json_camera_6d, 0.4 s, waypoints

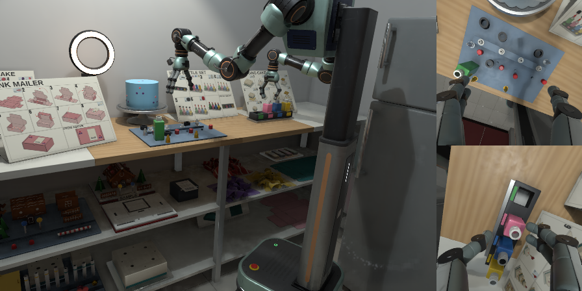R 301 -288 1896, -6 94 33, -84 -23 50, 55, tips 0 -37 145, 12 36 147, -12 36 147. L -176 -266 1518, -6 95 32, 59 -23 77, 126, tips 0 75 145, 12 -74 147, -12 -74 147. Base. Camera 466, 6 -95 -32
{"right": {"position": [0.301, -0.288, 1.896], "rotation": [-0.546, 0.243, -0.802, -0.835, -0.230, 0.499], "gripper": 0.055, "thumb": [0.000, -0.037, 0.145], "index": [0.012, 0.036, 0.147], "middle": [-0.012, 0.036, 0.147]}, "left": {"position": [-0.176, -0.266, 1.518], "rotation": [-0.805, -0.233, 0.546, 0.591, -0.227, 0.774], "gripper": 0.126, "thumb": [0.000, 0.075, 0.145], "index": [0.012, -0.074, 0.147], "middle": [-0.012, -0.074, 0.147]}, "base": [0.000, 0.000, 0.000]}

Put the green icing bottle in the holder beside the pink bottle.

{"right": {"position": [0.303, -0.293, 1.888], "rotation": [-0.409, 0.276, -0.870, -0.911, -0.184, 0.370], "gripper": 0.056, "thumb": [0.000, -0.037, 0.145], "index": [0.012, 0.037, 0.147], "middle": [-0.012, 0.036, 0.147]}, "left": {"position": [-0.176, -0.266, 1.518], "rotation": [-0.805, -0.233, 0.546, 0.591, -0.227, 0.774], "gripper": 0.126, "thumb": [0.000, 0.075, 0.145], "index": [0.012, -0.074, 0.147], "middle": [-0.012, -0.074, 0.147]}, "base": [0.000, 0.000, -0.001]}
